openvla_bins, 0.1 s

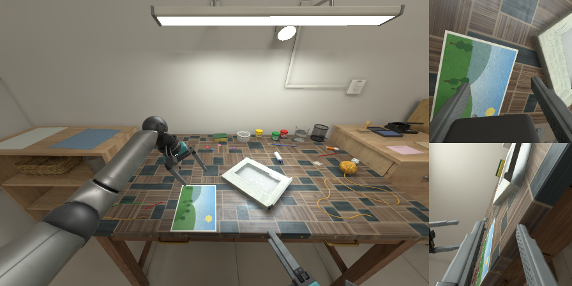R 171 282 421, -31 -42 85, 25 83 50, 42. L -77 122 540, 41 72 55, 83 -55 9, 80. Camera 482, 0 -87 -50

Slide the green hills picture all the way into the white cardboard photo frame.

113 130 130 128 125 141 133 129 130 132 135 131 138 255
